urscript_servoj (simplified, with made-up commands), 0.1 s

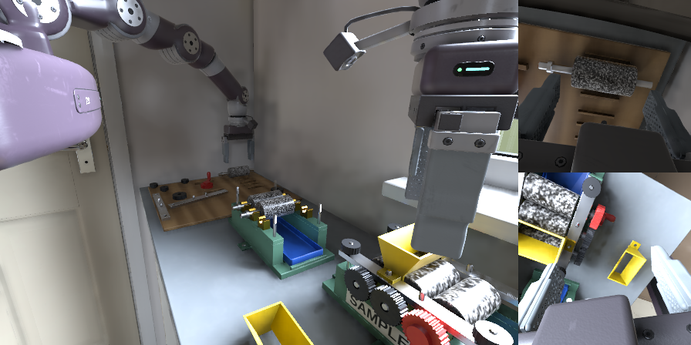R joints 19 25 24 105 1 25 35, 401 -302 212, 0 0 -100, -81 -58 0, 94. L joints 28 82 8 36 0 55 62, 550 454 81, -1 0 -100, 100 1 -1, 89. Torso joints 881. Base. Camera 177 -414 304, 45 85 -28, 88 -47 0
right: servoj([0.3259, 0.4348, 0.4236, 1.8402, 0.0094, 0.4413, 0.6123])
right: rq_move(0)
left: servoj([0.4953, 1.4258, 0.1356, 0.6235, -0.0038, 0.9639, 1.0833])
left: rq_move(12)
set_torso([0.881])
set_base([0.000, 0.000, 0.0000])

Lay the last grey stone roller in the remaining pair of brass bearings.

left: servoj([0.4934, 1.4617, 0.1260, 0.5994, -0.0037, 0.9617, 1.0854])
